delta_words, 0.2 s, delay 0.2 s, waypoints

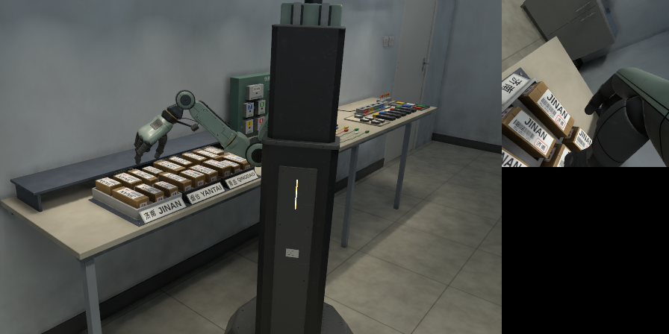R -374 545 1602, -32 90 28, -65 1 -76, 45, tips 19 12 149, 19 99 150, 8 53 90, -13 48 80. Base. Camera 666, 1 34 94, 100 -3 0

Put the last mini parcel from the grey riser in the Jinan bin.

done
